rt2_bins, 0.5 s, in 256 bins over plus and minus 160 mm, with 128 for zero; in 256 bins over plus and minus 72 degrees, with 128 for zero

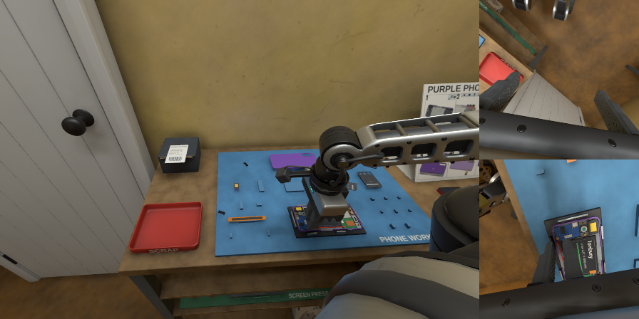R 242 -350 61, 0 0 -100, 85 -53 0, 13. L 300 150 306, 0 0 -100, 0 100 0, 110. Base. Head -35 39. Camera 110 -49 477, 63 -44 -64, -57 -82 0

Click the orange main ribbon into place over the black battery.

0 186 183 127 128 128 129 204 128 128 128 128 128 128 0 128 128 128 128 128
